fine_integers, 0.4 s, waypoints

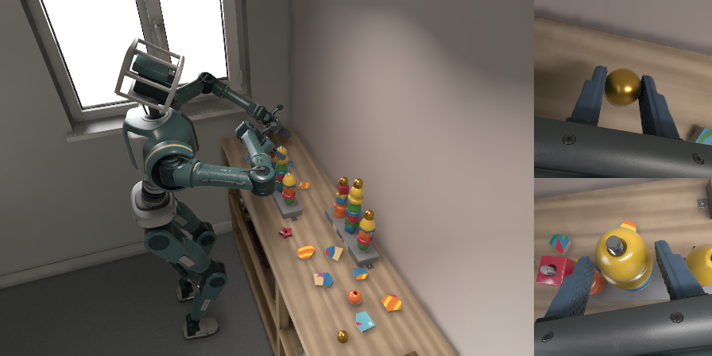R 490 -63 246, 69 8 -72, 12 -99 0, 61. L 658 289 98, 70 -1 -72, -2 -100 0, 32. Base. Camera 59 -1300 1166, 22 75 -63, 95 -31 -3
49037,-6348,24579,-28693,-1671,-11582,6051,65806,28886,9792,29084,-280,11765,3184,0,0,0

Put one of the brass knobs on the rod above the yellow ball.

44950,-10018,27228,-28834,-1184,-11671,4851,62958,23757,13076,29022,-467,11756,24,-2,-1,0
